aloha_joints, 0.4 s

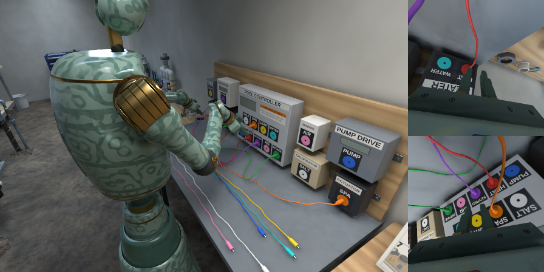R joints 34 -5 -47 88 13 -99 97, 546 13 157, 71 -4 -70, 26 94 21, 20. L joints 12 52 -18 92 39 -58 57, 524 490 102, 66 22 -72, -31 95 1, 20. Torso joints 403. Base. Camera -37 -734 655, 38 79 -48, 89 -46 -6
[0.218, 0.914, -0.310, 1.611, 0.685, -1.004, 0.998, 0.18, 0.587, -0.095, -0.814, 1.535, 0.231, -1.726, 1.701, 0.18, 0.403, 0.000, 0.000, 0.000]

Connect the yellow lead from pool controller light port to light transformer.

[0.128, 0.798, -0.217, 1.765, 0.527, -1.340, 1.358, 0.18, 0.464, -0.094, -0.647, 1.740, 0.181, -2.065, 1.830, 0.18, 0.403, 0.000, 0.000, 0.000]
